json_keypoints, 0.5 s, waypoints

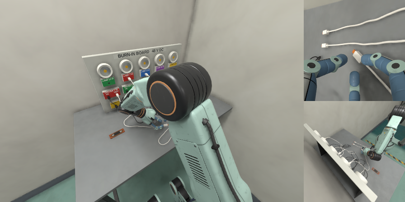R 391 -102 844, -29 -71 -65, 25 60 -76, 27, tips 0 -22 147, 19 11 146, -19 11 147. Base. Head -31 39. Camera 74 165 1344, 66 -41 -63, -52 -85 0
{"arm": {"points": [425.6, -17.4, 921.2, 385.1, -116.3, 861.7, 396.9, -88.2, 825.7], "thumb": [0.0, -21.7, 146.8], "index": [18.5, 10.6, 146.5], "middle": [-18.6, 11.2, 146.8]}, "base": [0.0, 0.0, 0.000], "head": [-0.549, 0.679]}

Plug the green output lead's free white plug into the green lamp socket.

{"arm": {"points": [415.0, -36.9, 903.2, 375.4, -136.1, 843.7, 387.2, -108.0, 807.6], "thumb": [0.0, -21.5, 146.7], "index": [19.5, 11.1, 146.7], "middle": [-18.9, 11.9, 147.0]}, "base": [0.4, 0.3, 0.000], "head": [-0.548, 0.680]}
